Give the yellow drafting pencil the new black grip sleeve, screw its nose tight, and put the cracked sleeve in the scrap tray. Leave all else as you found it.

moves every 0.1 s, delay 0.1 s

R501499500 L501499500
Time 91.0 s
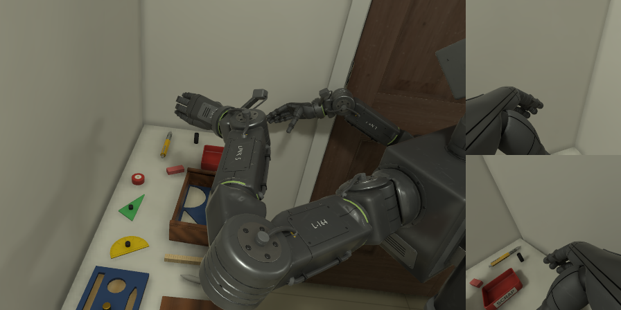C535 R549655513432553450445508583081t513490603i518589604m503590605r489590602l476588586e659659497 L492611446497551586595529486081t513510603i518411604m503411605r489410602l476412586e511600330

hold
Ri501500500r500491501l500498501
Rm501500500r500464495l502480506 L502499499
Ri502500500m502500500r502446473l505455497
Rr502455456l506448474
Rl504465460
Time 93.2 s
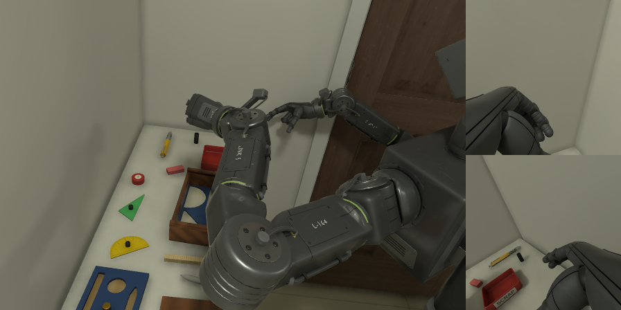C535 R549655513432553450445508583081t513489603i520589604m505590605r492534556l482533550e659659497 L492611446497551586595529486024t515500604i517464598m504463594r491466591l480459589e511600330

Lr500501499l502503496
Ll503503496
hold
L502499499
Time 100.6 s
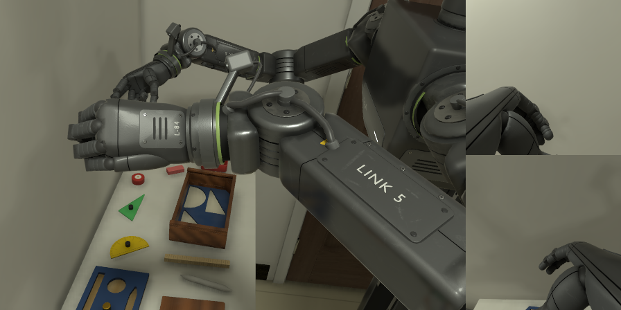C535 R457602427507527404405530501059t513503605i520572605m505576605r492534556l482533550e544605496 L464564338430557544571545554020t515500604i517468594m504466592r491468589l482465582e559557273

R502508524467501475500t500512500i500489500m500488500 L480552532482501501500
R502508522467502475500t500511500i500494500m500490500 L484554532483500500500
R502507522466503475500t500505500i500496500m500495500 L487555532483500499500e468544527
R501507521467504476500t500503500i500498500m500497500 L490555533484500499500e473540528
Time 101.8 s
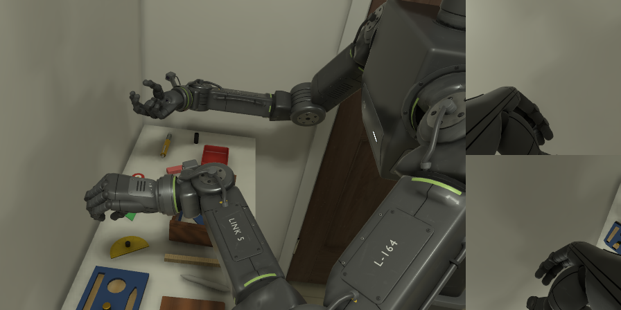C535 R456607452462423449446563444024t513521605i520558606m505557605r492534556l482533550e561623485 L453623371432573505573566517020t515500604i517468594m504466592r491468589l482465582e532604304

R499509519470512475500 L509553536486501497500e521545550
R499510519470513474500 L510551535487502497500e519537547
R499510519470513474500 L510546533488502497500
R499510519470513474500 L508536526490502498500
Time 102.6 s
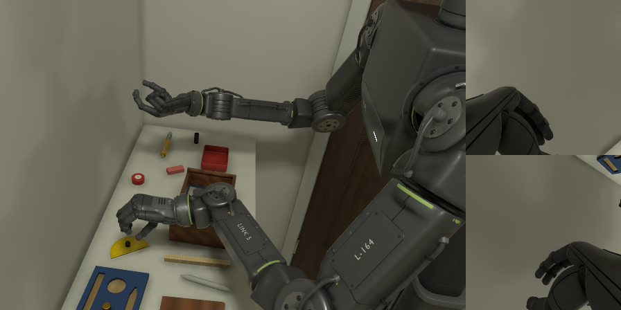C535 R453615468415452523457536417024t513521604i520558605m505558605r492534556l482533550e574626487 L458653391436575485576565496020t515500604i517468594m504466592r491468589l482465582e540625330

R501513517471513472500
R501514518472512472500
R502514518472512472500
R502514517472512473500
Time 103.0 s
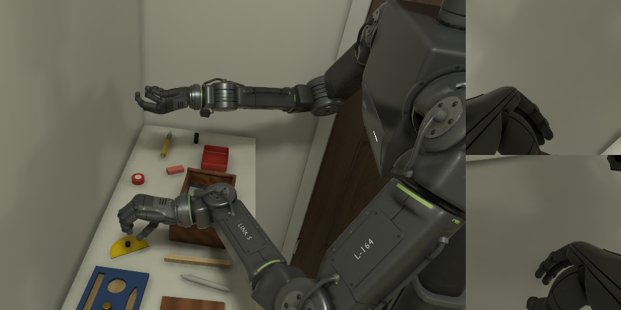C535 R453622475412494547453519414024t513521604i520558605m505558605r492534556l482533550e573619498 L458654391436575485576564496020t515500604i517468594m504466592r491468589l482465582e540625330

R503514517471513473500
R504514516471513473500
R504514517471513473500
R504515517471513473500
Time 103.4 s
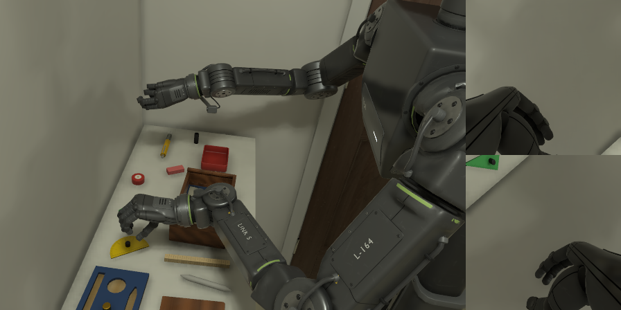C535 R454629482425540553443504418024t513521604i520558605m505558605r492534556l482533550e568611505 L458654391436575486576564496020t515500604i517468594m504466592r491468589l482465582e540625330

R504516519471514473500
R505517520472515473500
R505518522473517474500
R506521525475520474500
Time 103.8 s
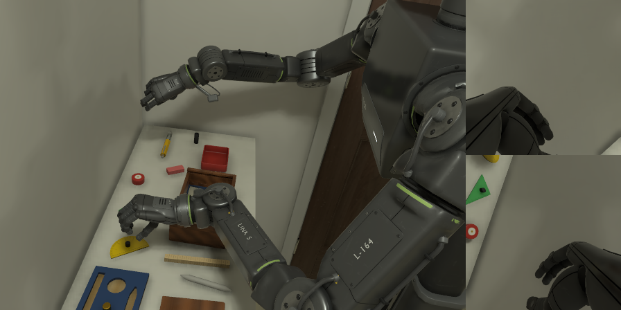C535 R457637489453578542430496429024t513521604i520558605m505558605r492534556l482533550e563605509 L458654391436575486576564496020t515500604i517468594m504466592r491468589l482465582e540625330

R507524528478523474500
R508527532482526474500
R508530535486528473500
R508532538488529474500
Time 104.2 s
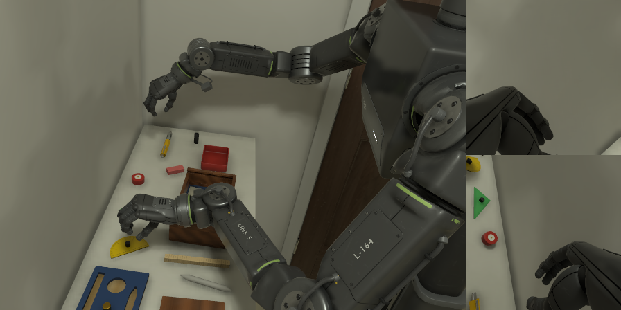C535 R460646498490597523413503451024t513521604i520558605m505558605r492534556l482533550e558604507 L458654391436575485576564496020t515500604i517468594m504466592r491468589l482465582e540625330

R509534540490530475500
R510536541492529477500
R510536539494526481500
R508530532497520486500
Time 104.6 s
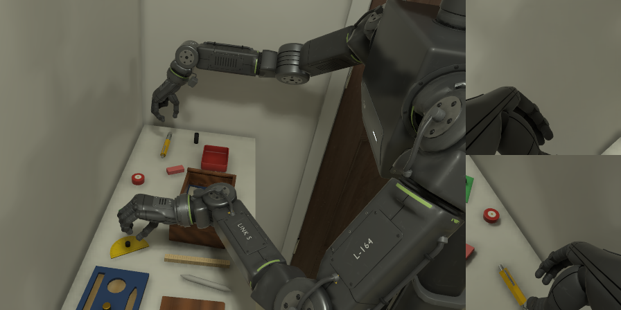C535 R465658512526596504405526482024t513521604i520558605m505558605r492534556l482533550e548602503 L458654392436575485576564496020t515500604i517468594m504466592r491468589l482465582e540625330

R506522523499513491500
R504511513
R503504505
hold
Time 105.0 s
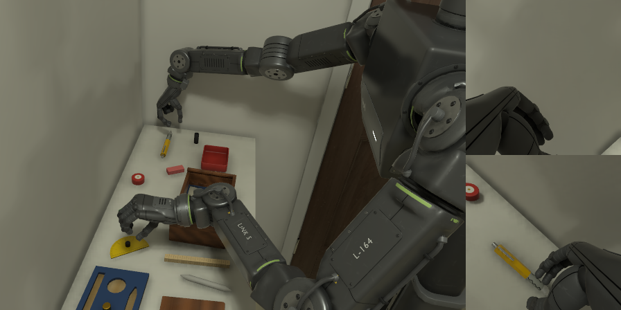C535 R467667521539592493408539499024t513521604i520558605m505558605r492534556l482533550e537597497 L458654392436575485576564496020t515500604i517468594m504466592r491468589l482465582e540625330

hold
R501499499501500500500
R501499499
hold
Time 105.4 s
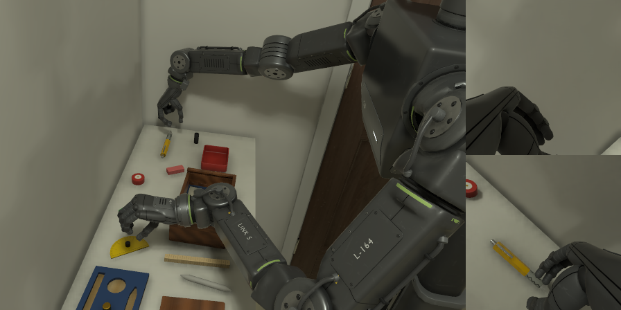C535 R468668522539592494408539499024t513521604i520558605m505558605r492534556l482533550e537597497 L458654392436575485576564496020t515500604i517468594m504466592r491468589l482465582e540625330

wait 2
L501499498
hold
L501500497
hold
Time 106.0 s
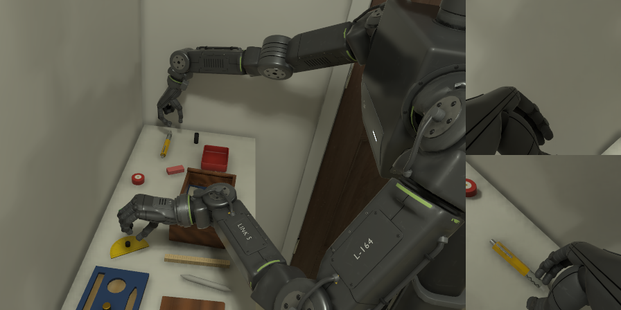C535 R467668522539592494408539500024t513521604i520558605m505558605r492534556l482533550e536596497 L458654391436575485576564496020t515500604i517468594m504466592r491468589l482465582e540625330

hold
hold
R501501499500500503500
R500503499500501506500
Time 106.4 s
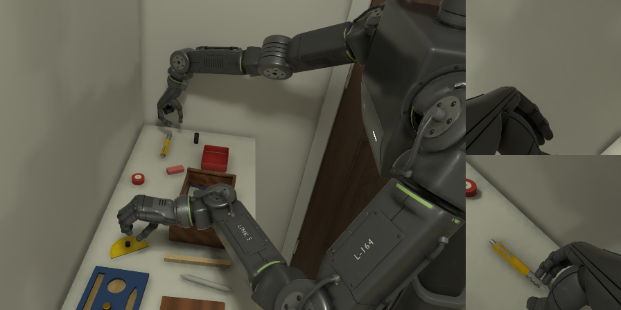C535 R467668522539592494408539500024t513521604i520558605m505558605r492534556l482533550e536596497 L458654391436575485576564496020t515500604i517468594m504466592r491468589l482465582e541625329

R500507500500501510500
R499510500500501514500
R499513500500502517500
R498515500500502519500
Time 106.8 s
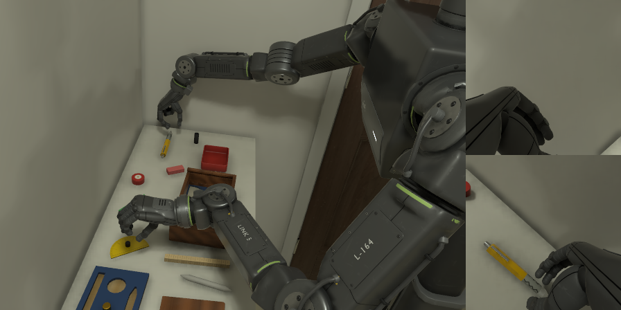C535 R466671522527596495404527501024t513521604i520558605m505558605r492534556l482533550e542601499 L458654391436575486576564496020t515500604i517468594m504466592r491468589l482465582e541625329

R498515501500502519500 L500499499
R497515501500502519500
R498517501500502516500
R499519500500501513500
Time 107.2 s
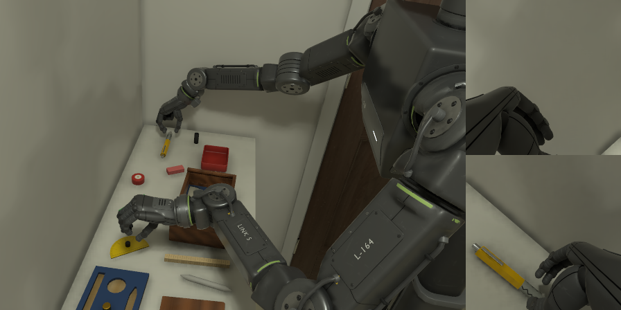C535 R464677522504600495400504503024t513521604i520558605m505558605r492534556l482533550e550607499 L458654391436575485576564496020t515500604i517468594m504466592r491468589l482465582e540625329

R500518500500501508500
R501516499
R501509499
R501504498
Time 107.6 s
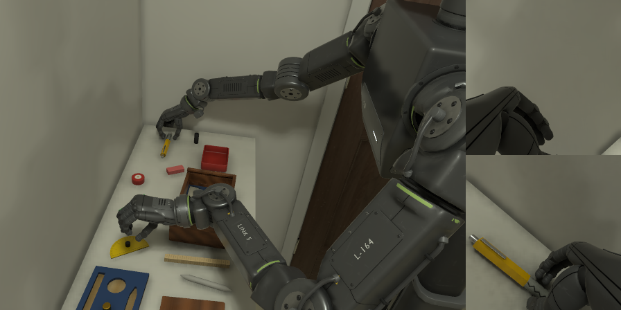C535 R463684523495600495400495504024t513521604i520558605m505558605r492534556l482533550e549610496 L458654391436575485576564496020t515500604i517468594m504466592r491468589l482465582e540624330

hold
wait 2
Rt500503500i500498500m500497500
Rt500505500i500496500m500495500
Ri500496500
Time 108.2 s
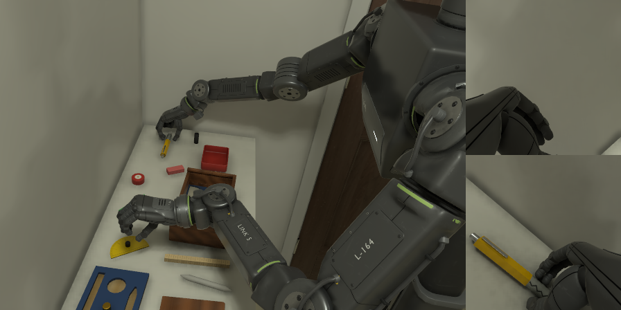C535 R463684523495600495400495504024t513521604i520558605m505557605r492534556l482533550e548609495 L458654391436575486576564496020t515500604i517468594m504466592r491468589l482465582e540624330

Rt500505500i500495500m500495500
Rt500504500i500495500
Rt500501500i500499500m500499500
Rt500507498i499498499m500497499r500500499l500500499
